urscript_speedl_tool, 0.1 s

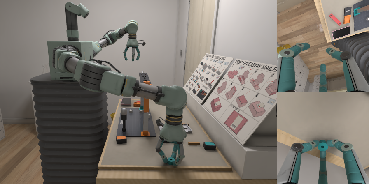R 130 427 642, 0 100 -1, 100 0 0, 24, tips 0 -20 146, 17 10 146, -17 10 146. L -44 133 1511, 0 100 -1, 21 -1 -98, 61, tips 0 19 149, 43 -24 146, -42 -23 147. Base. Camera 455, 0 25 97, 100 -1 0

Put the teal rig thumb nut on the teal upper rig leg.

speedl(in_tool([0.005, -0.001, -0.047, 0.00, 0.00, 0.00]), a=5) # right
rq_move(239) # right
set_thumb([0.000, 0.000, 0.000]) # right
set_index([0.000, 0.000, 0.000]) # right
set_middle([0.000, 0.000, 0.000]) # right
speedl(in_tool([0.000, 0.000, 0.000, 0.00, 0.00, 0.00]), a=5) # left
rq_move(146) # left
set_thumb([0.000, 0.000, 0.000]) # left
set_index([0.000, 0.000, 0.000]) # left
set_middle([0.000, 0.000, 0.000]) # left
set_base([0.000, 0.000, 0.00])
